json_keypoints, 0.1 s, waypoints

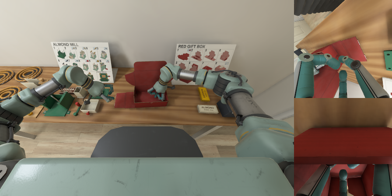R 531 -67 16, -1 23 -97, -89 45 11, 12, tips 0 4 145, 16 10 109, -16 10 109. L 452 223 102, 2 -53 -85, -4 85 -53, 10, tips 0 -5 145, 14 -8 112, -15 -9 110. Base. Head 0 55. Camera 95 1 617, 57 0 -82, 0 -100 0
{"right": {"points": [532.4, -94.0, 132.5, 545.2, -73.6, 13.9, 517.1, -59.4, 17.5], "thumb": [0.0, 3.7, 144.9], "index": [16.1, 9.6, 108.8], "middle": [-16.4, 9.8, 108.7]}, "left": {"points": [449.5, 286.3, 204.3, 451.7, 235.7, 94.6, 453.0, 210.5, 110.2], "thumb": [0.0, -5.2, 145.5], "index": [14.0, -7.7, 112.4], "middle": [-15.0, -8.6, 110.4]}, "base": [0.0, 0.0, 0.000], "head": [-0.002, 0.961]}

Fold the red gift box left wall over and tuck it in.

{"right": {"points": [530.0, -92.6, 120.9, 545.9, -74.9, 1.6, 510.5, -57.1, 6.2], "thumb": [0.0, -16.2, 153.9], "index": [16.1, 9.7, 108.7], "middle": [-16.5, 9.9, 108.6]}, "left": {"points": [450.8, 286.1, 203.2, 453.2, 235.8, 93.2, 454.3, 209.9, 109.3], "thumb": [0.0, -0.6, 146.7], "index": [16.0, -9.6, 108.8], "middle": [-16.9, -10.0, 112.0]}, "base": [0.0, 0.0, -0.001], "head": [0.001, 0.960]}
